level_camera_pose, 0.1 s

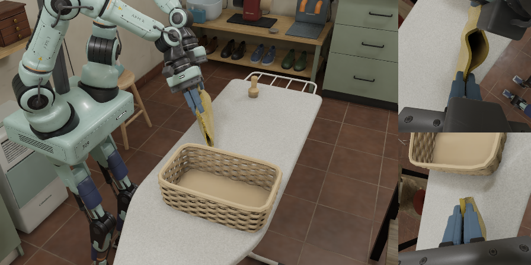R -12 605 974, 38 80 -46, -91 42 0, 7. L -10 605 1118, 24 85 -46, -96 26 -2, 7. Camera 1632, -1 58 82, 100 2 0
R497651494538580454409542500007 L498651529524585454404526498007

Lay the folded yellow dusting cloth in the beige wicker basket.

R511649484545581463411538475000 L502649519521588457404510473000
